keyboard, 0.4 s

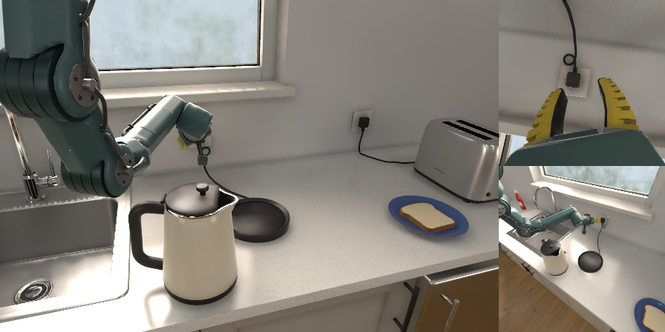R -164 380 962, -17 51 84, -84 36 -39, 57. Base. Camera 1447, 1 44 90, 100 -2 0

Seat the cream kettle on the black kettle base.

> a18 r13 s52 k3 q8 l29 x1
